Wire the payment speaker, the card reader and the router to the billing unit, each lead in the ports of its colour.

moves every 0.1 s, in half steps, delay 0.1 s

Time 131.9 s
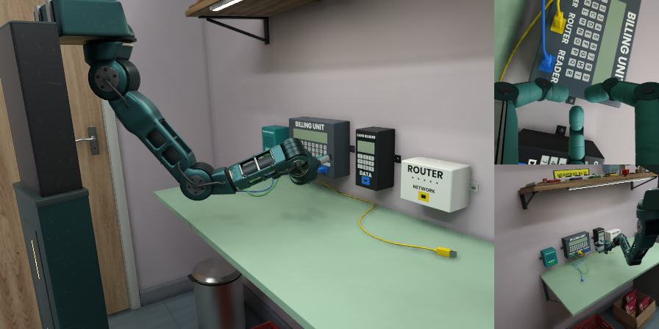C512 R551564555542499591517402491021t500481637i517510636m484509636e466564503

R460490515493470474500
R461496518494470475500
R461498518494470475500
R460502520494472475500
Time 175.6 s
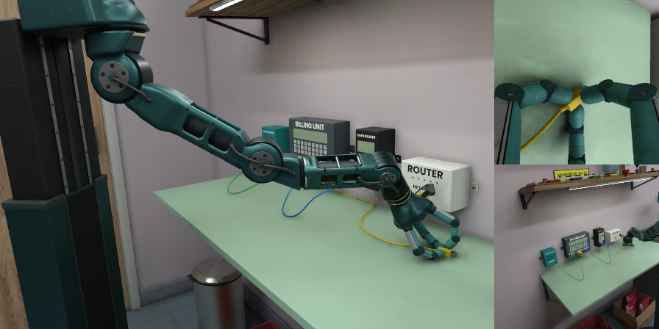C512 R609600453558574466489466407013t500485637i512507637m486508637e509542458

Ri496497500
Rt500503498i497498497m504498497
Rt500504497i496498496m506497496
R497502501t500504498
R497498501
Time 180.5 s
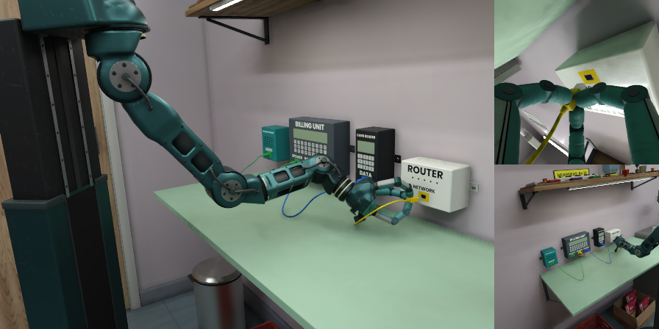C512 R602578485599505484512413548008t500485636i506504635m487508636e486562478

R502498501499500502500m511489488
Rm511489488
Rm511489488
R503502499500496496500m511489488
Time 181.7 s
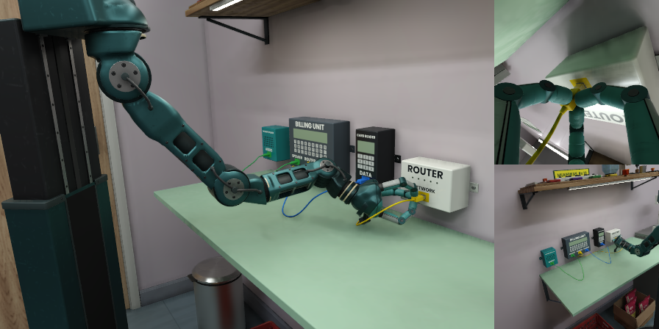C512 R606578487600501491505413549008t500485636i506504635m487508636e488561478

R504500500500470500500t500509494i494496492m510491491
R504498500500474500500t500505497i497498495m506494495
R503498502499484497500t500507495i500500498m508492493
Rt500508495i500500501m510491492
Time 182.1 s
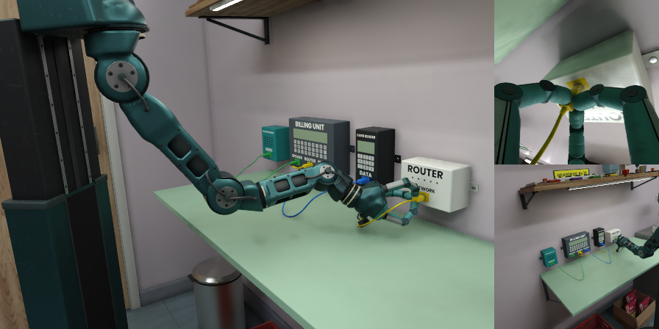C512 R606578487600501509496413549006t500485636i504502632m487508636e485564473

Rt500510493i499499500m511490490
R504498505500500500500i495497495m513490489
Rt500514490i491495492m517487484
Rt500520484i484491484m524484475
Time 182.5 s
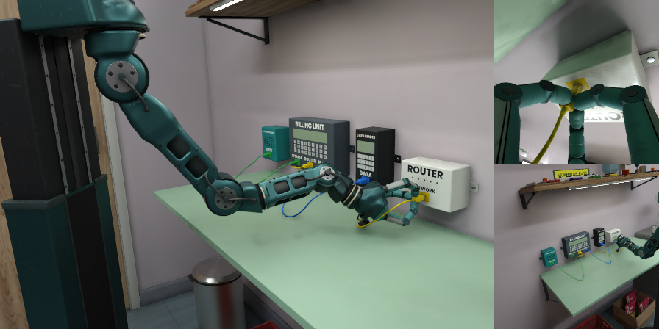C512 R606578487600500510495413549006t500485636i503502631m487508636e484564472

R506500506t500520483m524483474
R506500506t500521482i491495494m524483473
R506498509m525483474
R509498508t500520483i501500504m524484475
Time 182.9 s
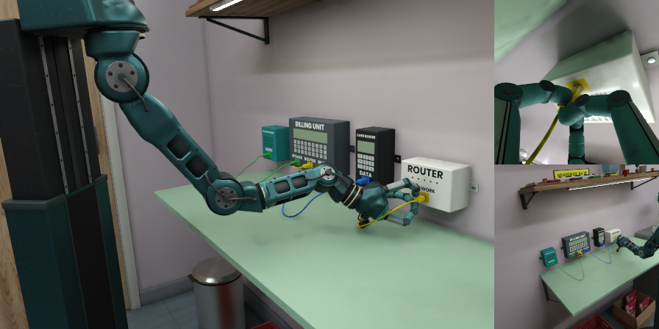C512 R606578487600500510495413549011t500485636i490494620m487508636e484564472

R511498512i500500502m524484475
R513498513i499500500m524484475
R513498513t500520482m524484474
R514498511i502501503m524483475
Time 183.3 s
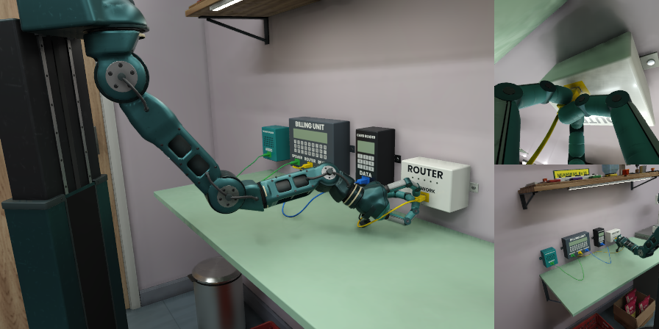C512 R607578488600500510495413549011t500486636i489494620m487508636e485563473

R516498512i501501502m524484475
Ri503502504m524483475
Rm524483475
Ri503502506m524483475
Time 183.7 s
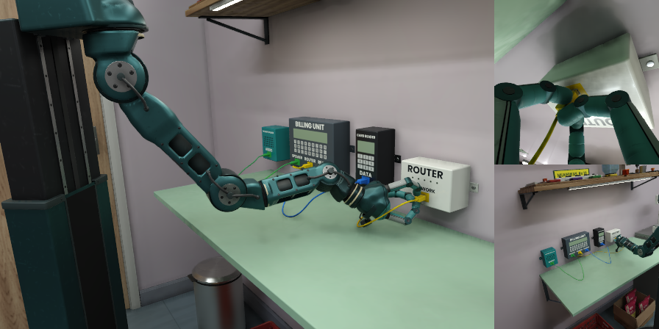C512 R608578489600500510495413549011t500486636i489494619m487508636e487562473

Rm524483475
Rm524483475
Rm524483475
R515498510m524483475
R519498512m524483475
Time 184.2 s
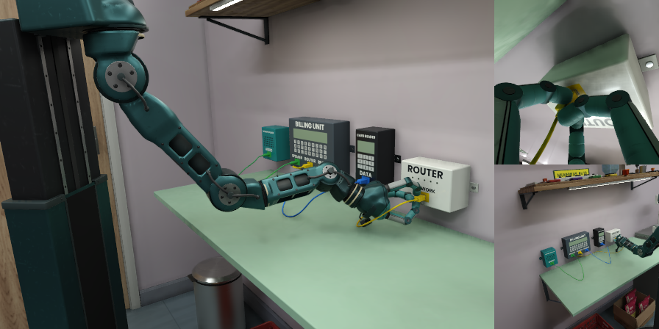C512 R608578489600500510495413549011t500486636i489494618m487508636e487562473

R522498514i503502507m524483475
R522498514t500520481i504502508m524483475
Rt500519484i502501506m525485476
hold
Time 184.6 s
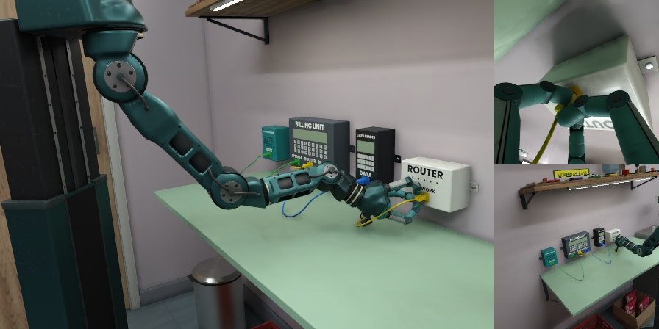C512 R608578490600500509496413549011t500486636i489494617m487508636e488561474

hold
R512498503500490500500t500513490i501501504m518490486
R506498499500482500500t500503498i500500501m505497497
R503498495500478500500t500499500i501500500m499500500
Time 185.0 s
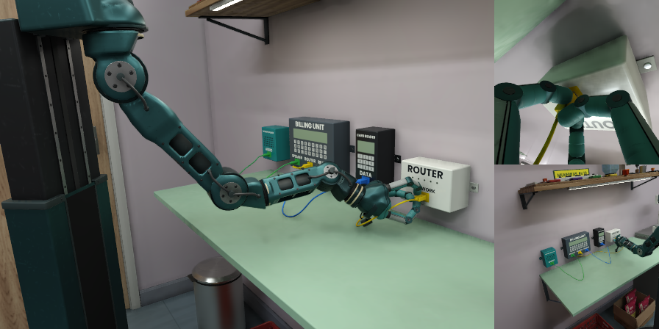C512 R608578490599500513494413549011t500486636i490494617m487508636e487562474

R500498493500480500500t500498500
R498498492500486500500t500498500i501501501m498501500
R495500492500490500500t500497499i502501501m497502500
R484500499t500494499i511506507m494503500
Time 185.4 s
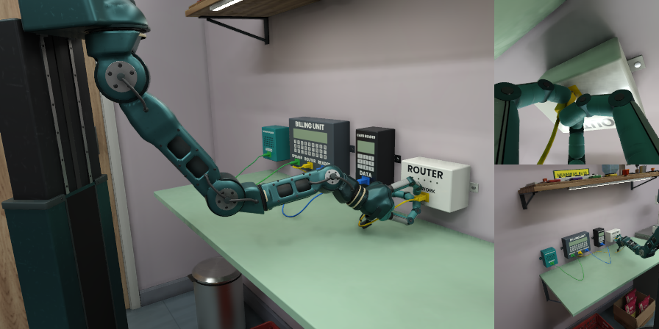C512 R607578490597500524488413548012t500483637i492495618m486508636e485564470

R466498509501498498500t500496500i522513514m496502500
R446492526505500496500t500499501i521512515m499501501
R438482535511502493500i514508511m502499500
R456466525522506488500t500502500i507504506m502499500
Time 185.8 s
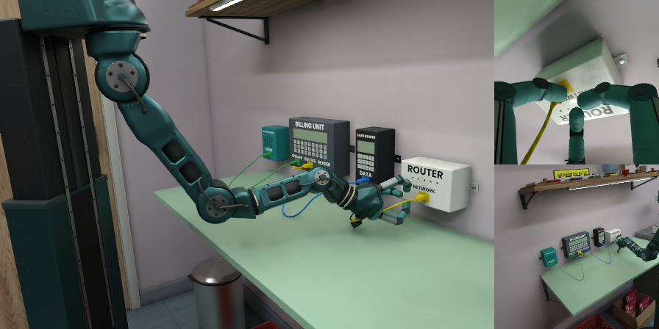C512 R601577492597499525487412546018t500479636i509505630m482511636e479568469

R481454507529508483500
R498452492533510485500
R505454484537510490500i501501501
R505462480537512497500
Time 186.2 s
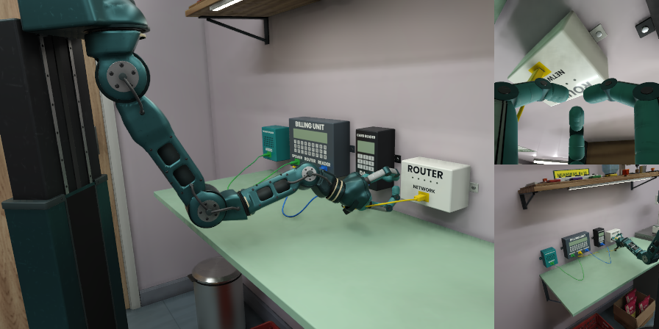C512 R596568494597484517479406528021t500481636i516509636m483510636e474570470

R503468480535514505500
R497476482533516511500
R495482485533516516500
R491488488532514520500
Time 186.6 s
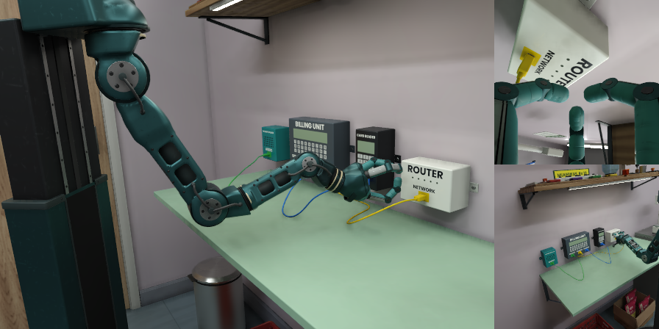C512 R596561489599485503485401505021t500481636i516509636m483510636e475570470

R489490491531512522500
R486490492531512522500
R485490490530514523500
R482492491528514522500
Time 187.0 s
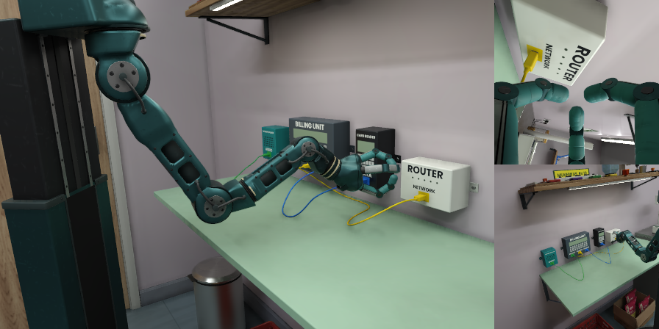C512 R593560487600501492499402483021t500481636i516509636m483510636e477568471

R482494491528512522500
R484492492531512522500
R484490492530512523500
R482492491530512523500
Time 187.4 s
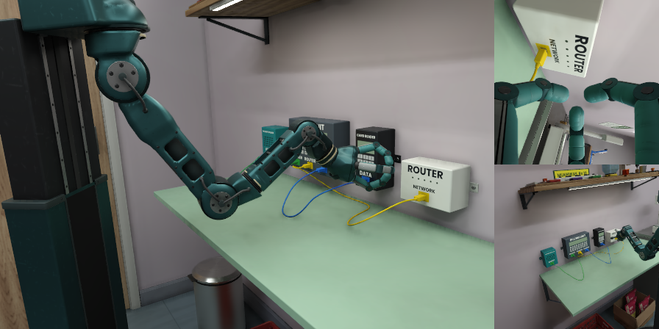C512 R589559485597519485512409461021t500481636i516509636m483510636e481566472

R482490491528512522500
R480492490528514522500
R481492493527512521500
R484494495522510518500
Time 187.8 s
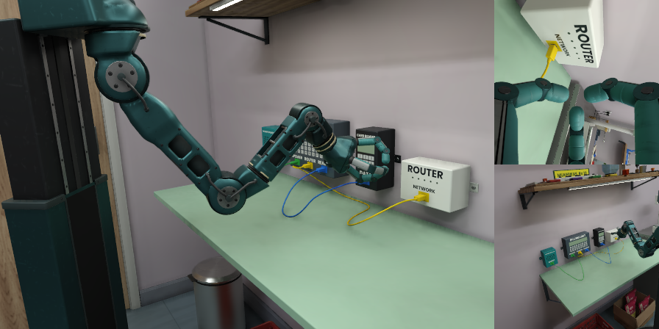C512 R585558483591538482521422441021t500481636i516509636m483510636e486563471

R489494495515506514500
R493498496507504507500
hold
R500500500500500500500
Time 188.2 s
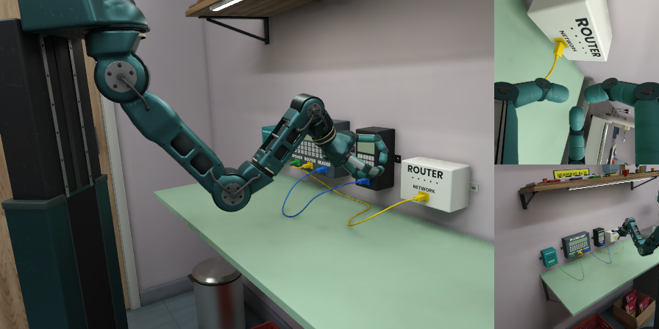C512 R583557483587547482524429433021t500481636i516509636m483510636e489561470

hold
Rt500497500i503502500m498501500
Rt500492500i508504500m493504500
Rt500487501i512507501m488507501
Rt500486507i515508509m485509509
Rt500484515i512507514m488507514
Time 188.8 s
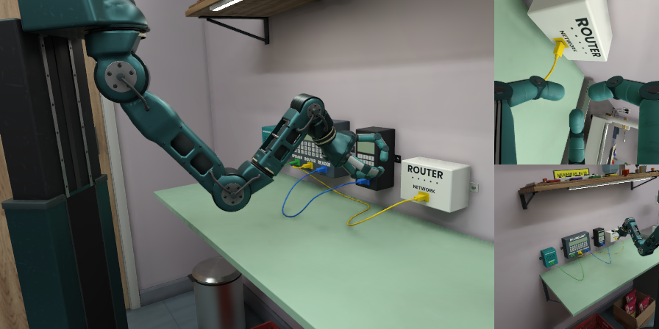C512 R583557483587547482524429433036t500473637i523513636m478513636e489561470

Rt500484513i515509513m485509513
Rt500488508i511506508m489506508
hold
hold
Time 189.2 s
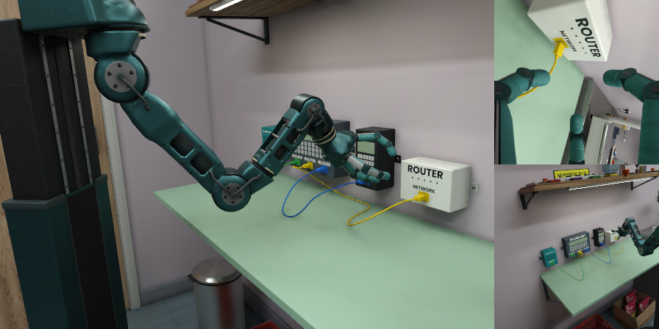C512 R583557483587547482524429434076t500454652i540523652m460523652e489561470

Rt500498500
hold
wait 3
R507506500503494502500t500506499i495497499m505497499
R515512498507488504500t500511493i490494492m510494492
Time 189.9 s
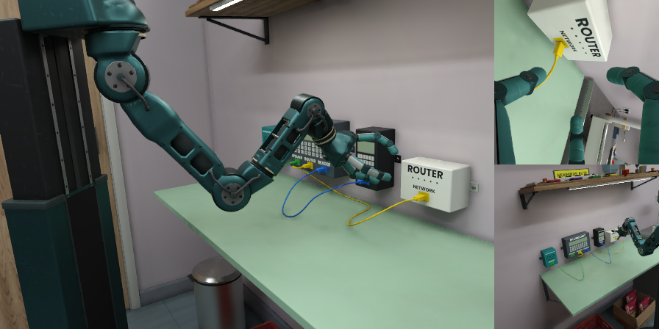C512 R583557483587547482524429434082t500450653i543525653m457525653e489561470

R522518495511480505500t500512490i490494490m510494490
R526522493515476507500t500511487i490494486m510494486
R529526492517472506500t500511490i491495490m509495490
R530526493520470505500t500508494i491495494m509495494
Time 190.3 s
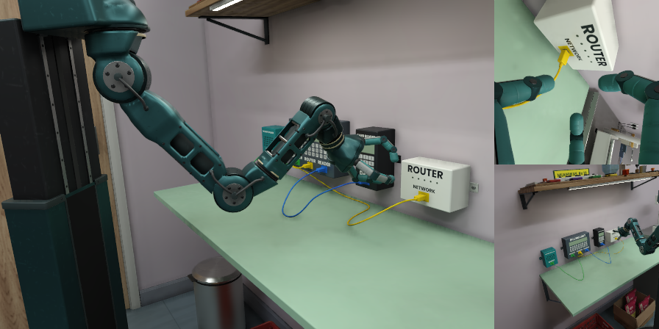C512 R587561482586550497535435432055t500464642i531518642m469518642e491560466

R528526494520470505500t500505498i492495498m508495498
R528524494517472506500i495497500m505497500
R525524494516474505500t500503500i497498500m503498500
R524524496517476503500t500500501i499500500m501500500
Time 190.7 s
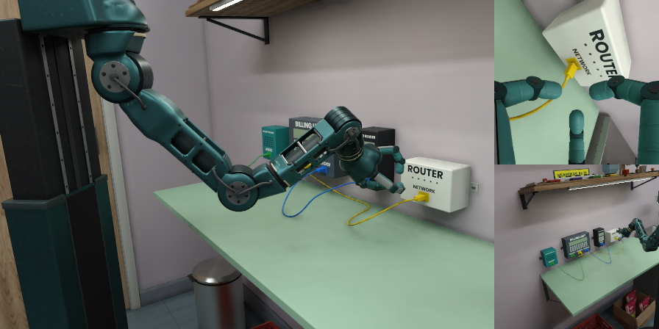C512 R592566482583552519550445433035t500472637i522513636m478513636e496557458

R523524498517480503500t500503497i493496496m507496496
R526526500512484503500t500502499i499500500m501500500
R526530504509490501500t500504498i497498498m503498498
R525530509506494501500t500507498i494497497m506497497
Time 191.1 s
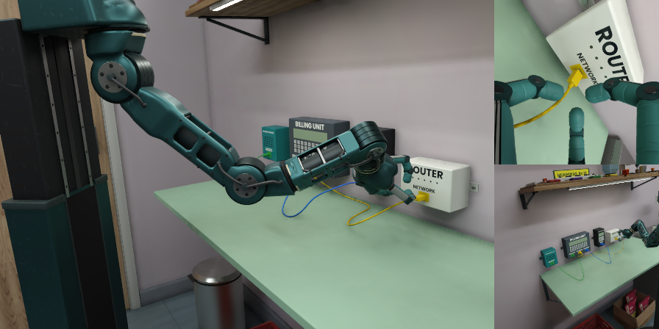C512 R598571482577551539562455436026t500475635i517510635m483510635e501551453

R523526512t500501501i502501501m498501501
R520520513500498500500
R513516510
R508512505
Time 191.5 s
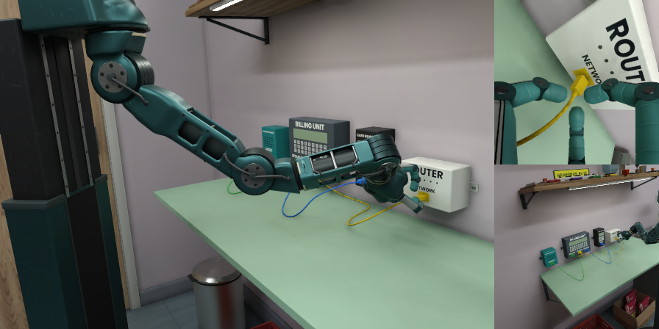C512 R603577484575550543565457437024t500478636i517510635m483510635e505546453

hold
R502502501
hold
hold
Rt500503500i498499500m502499500
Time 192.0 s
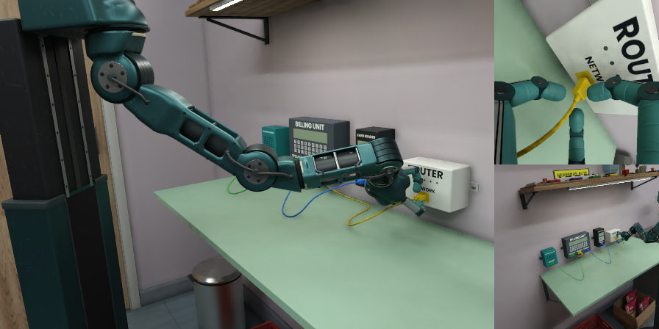C512 R604578485575550543565456437028t500477636i519511636m481511636e506545454

Rt500505500i496498500m504498500
Rt500505500
Rt500504500i496498500m504498500
Rt500504500i496498500m504498500
R502500501i496498500m504498500
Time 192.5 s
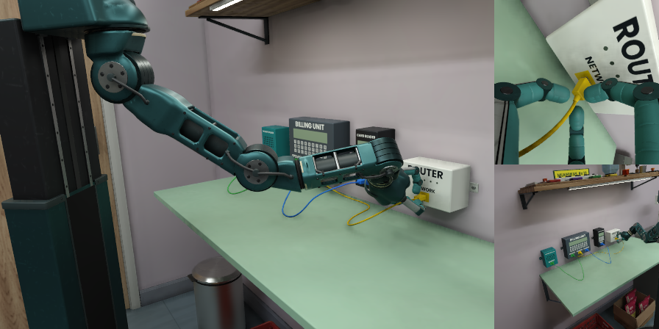C512 R604578485575550543565456437019t500483636i516509636m484509636e506545454

R503500502t500504500i496498500m504498500
R507500504t500504500i496498500m504498500
R508500505t500504500i496498500m504498500
R509498508t500504500i496498500m504498500
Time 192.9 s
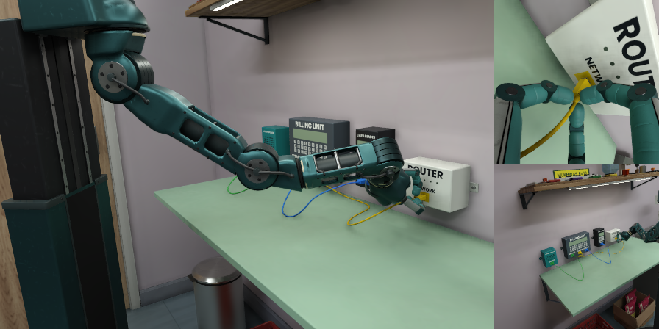C512 R605579485575550543565457437009t500487636i511506636m489506636e507544454

R513498510t500503498i495497497m505497497
R517498515t500504497
R520502517i495497496m505497497
R522502518
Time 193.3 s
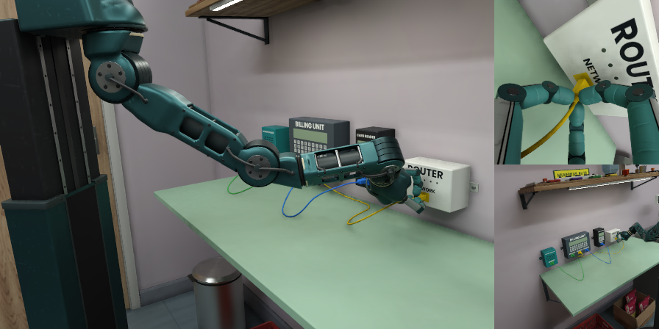C512 R605578485575550543565457437007t500488636i510506636m490506635e508543454

R525500520
R526498523
hold
hold
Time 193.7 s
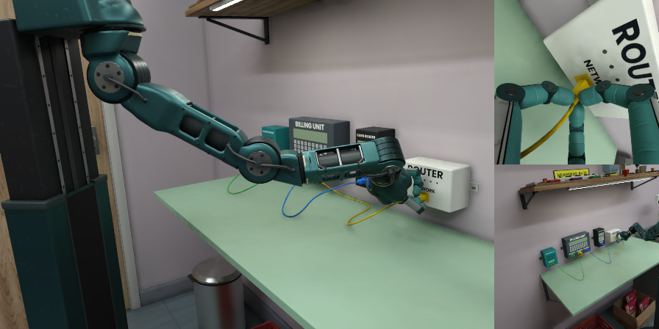C512 R605579486575551543565457437007t500488635i510506635m490506634e509541455

R518498513
R509498508t500501500i498499499m503498500
R507500504t500496501i503502500m498501501
R503500502t500493501i506504501m494503502
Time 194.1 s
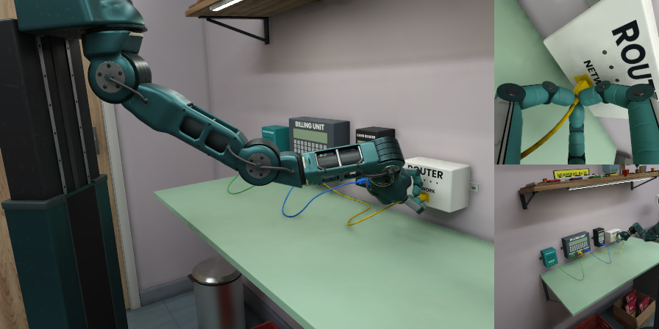C512 R605579486575550543565457437007t500488635i510506635m489506634e508543455

R501498498500500500500t500492502i507504502m493504503
R496496495m493504504
R488488493m495503503
R478476486500502500500m499501501
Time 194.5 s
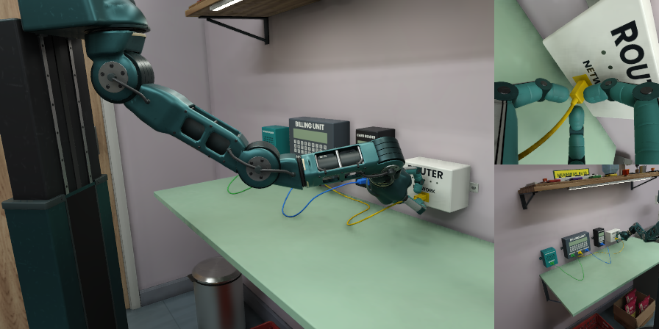C512 R605578486575550543564457437021t500480637i516509636m484509636e507544454

R465456476500506500500
R452440470500512500500t500501500
R445428471500524500500m501500500
R445428475500532500500
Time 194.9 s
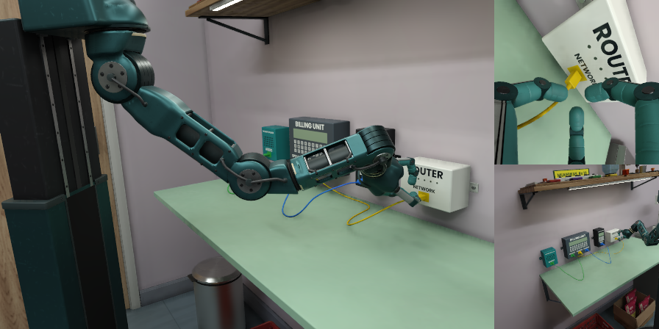C512 R600572482577550540563457435024t500480637i517510637m482510637e501551453

R455442481500528500500
R468460487501520498500
R485480493501512498500
hold
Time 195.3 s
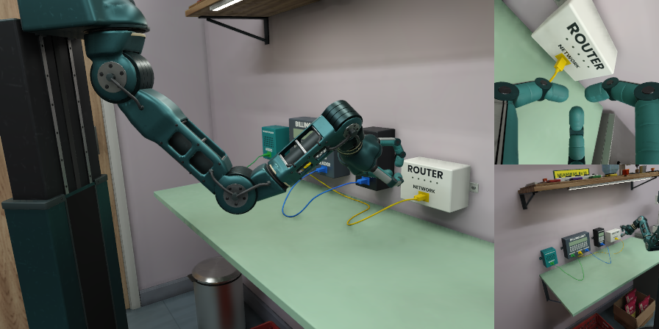C512 R589558476583550524548456424023t500481637i517510637m483510637e495557454

hold
R500500500
Rt500497500i502501500m498501500
Rt500492500i507504500m493504500
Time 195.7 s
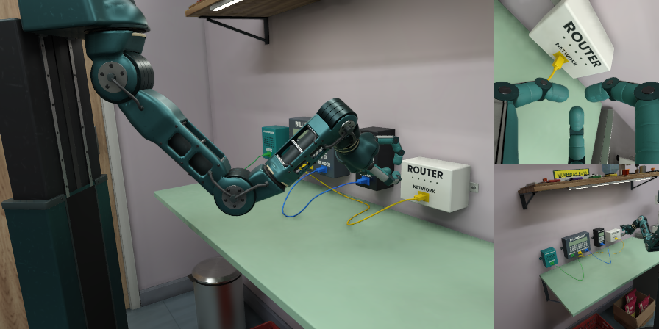C512 R588557476584550522546456423023t500481637i517510637m483510637e494558454

Rt500487501i511507501m489507501
Rt500486506i515508508m486508508
Rt500485514i516509515m484509515
Rt500484513i515509513m485509513
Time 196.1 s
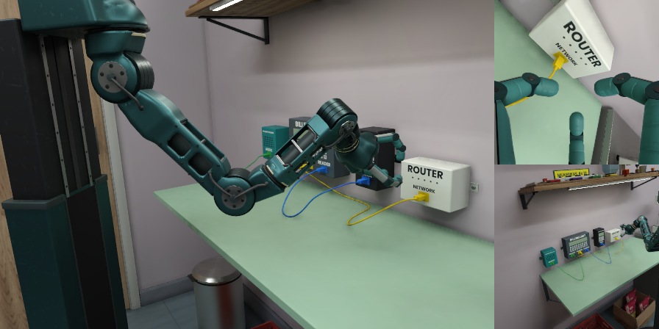C512 R588557476584550522546456423052t500466641i530517642m470517642e494558454

Rt500488508i510506507m489506507
hold
hold
Rt500498500
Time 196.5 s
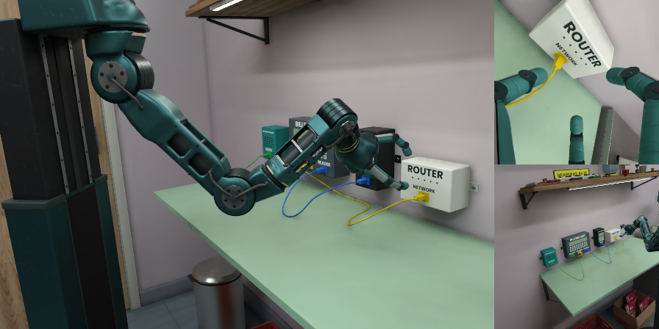C512 R588557476584550522546456423081t500452652i542525652m457525652e494558454

hold
hold
hold
hold
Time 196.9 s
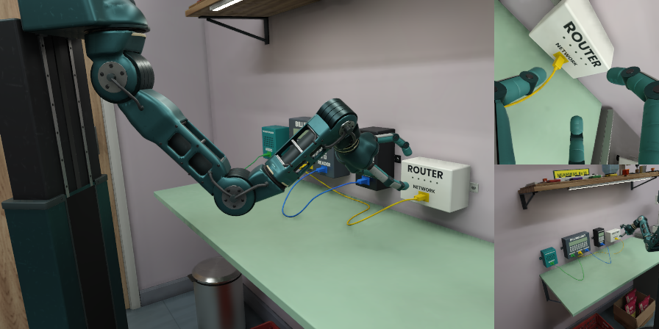C512 R588557476584550522546456423083t500450652i543525652m457525652e494558454

hold
hold
hold
hold
